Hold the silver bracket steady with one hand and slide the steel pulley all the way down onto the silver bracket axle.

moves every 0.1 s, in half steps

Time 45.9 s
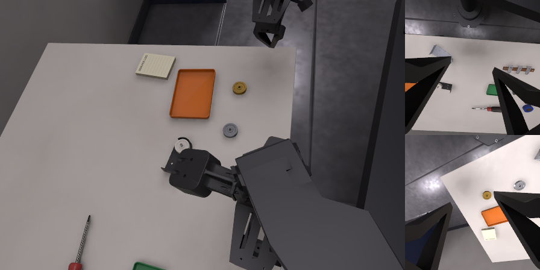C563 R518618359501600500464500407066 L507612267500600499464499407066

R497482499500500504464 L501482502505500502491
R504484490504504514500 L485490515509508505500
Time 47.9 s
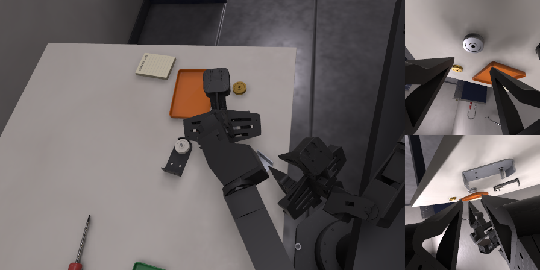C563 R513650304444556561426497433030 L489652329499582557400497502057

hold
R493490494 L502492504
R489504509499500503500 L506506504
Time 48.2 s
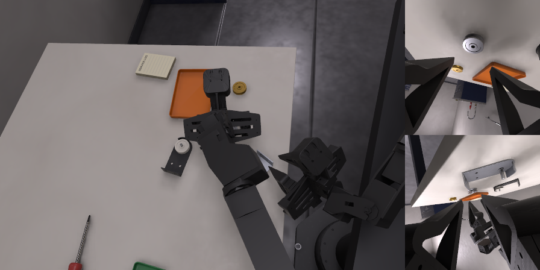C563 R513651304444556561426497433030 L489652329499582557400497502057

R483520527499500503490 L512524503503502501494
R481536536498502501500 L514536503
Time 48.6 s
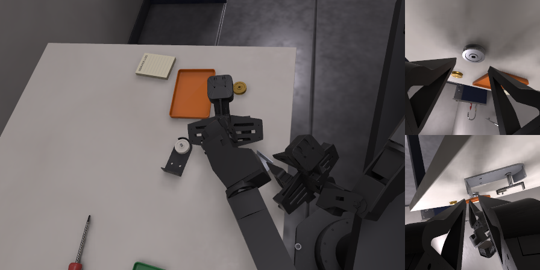C563 R512655307444557560425497434020 L490657329499582557400497502051

R488512503497500503500 L505516502
R490498498
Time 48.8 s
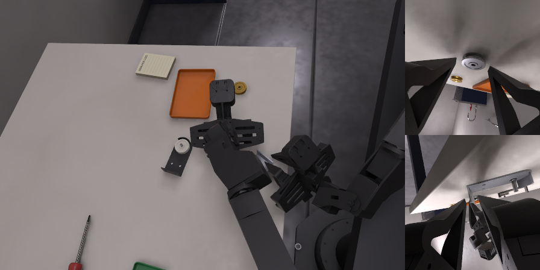C563 R511658308445557561425497434020 L491661329499582557400497503051

hold
R490488498497500503480 L502490506504500498460
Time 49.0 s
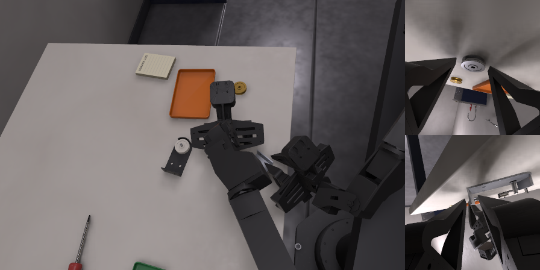C563 R511659308444557560425497434020 L491661328499582557400497502051

L502490506504500498460
L502490504503500501466
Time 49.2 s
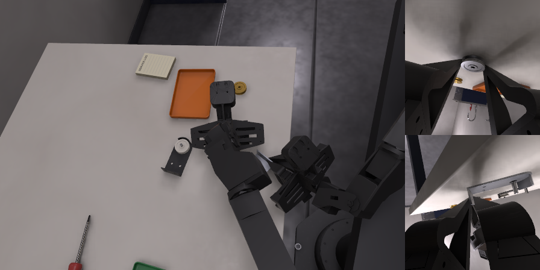C563 R511659308444557560425497434002 L491661329499582557400497503034

L502490504503500501500
hold
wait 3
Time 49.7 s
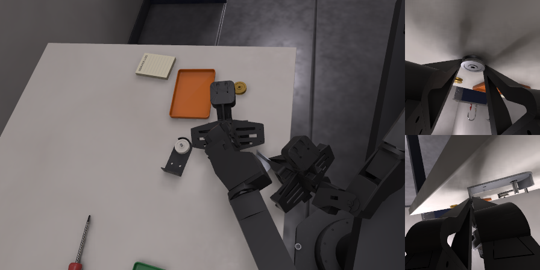C563 R511659308444557560425497434002 L491661329499582558400497502035

R492490497 L496448506507508501500
L492412506510518504500
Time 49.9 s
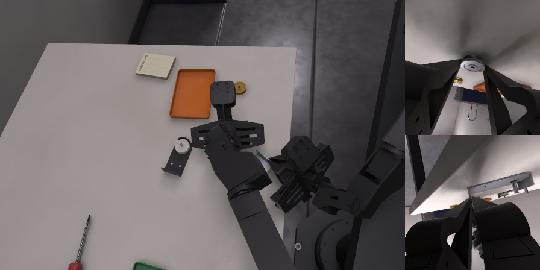C563 R511659308444557560425497434002 L491661329500582557400497505035

R494494496499500503500 L493392490510530502500
R495494498 L494376475510538502500
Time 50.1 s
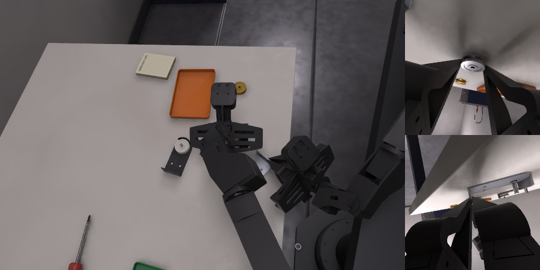C563 R511659308444557560425497434002 L491660327506583556401498514035

R495496498 L495366458512544502500
L498370444512546503500
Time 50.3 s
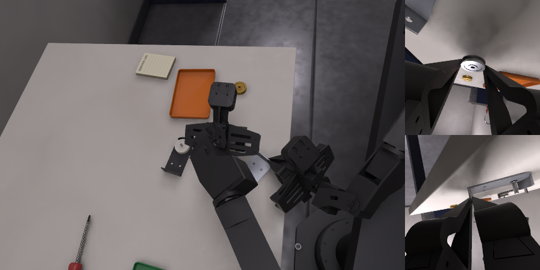C563 R511659308444557560425497434002 L492655323513583555404498527035

L501384435512546502500
L503396429510546502500
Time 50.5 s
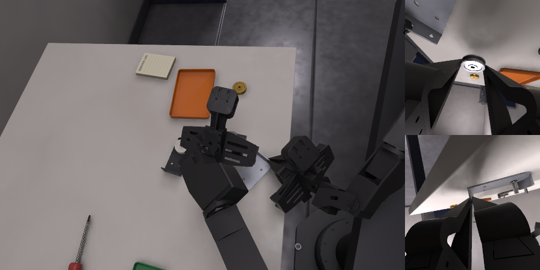C563 R511659308444557560425497434002 L492653318519583553407498536035

L506410426510546502500
L509420424510546502500
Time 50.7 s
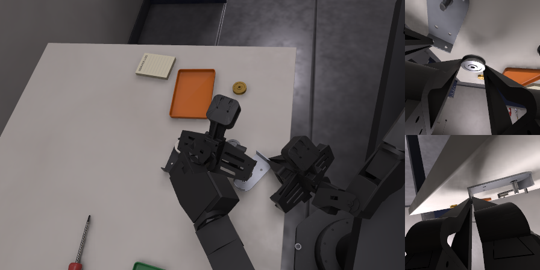C563 R511659308444557560425497434002 L493650312526583550413498548035

L514432427512544503500
L519444433510542502500
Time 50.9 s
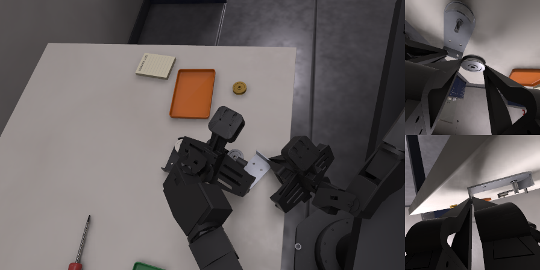C563 R511659308444557560425497434002 L495649304534582545421498562035

L520462446507534501500
L519480462504526500500
